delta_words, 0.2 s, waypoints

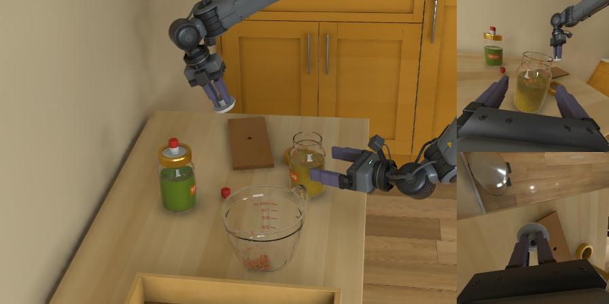R -66 926 1790, 39 92 3, 91 -38 -18, 20. L 173 918 1439, -83 10 55, 56 0 83, 94. Base. Camera 1003, -3 52 85, 100 5 0

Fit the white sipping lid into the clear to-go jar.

R right 9 up 50 near 13 tipaway 0 close 20 L left 32 down 6 away 22 tipaway 0 B500500500
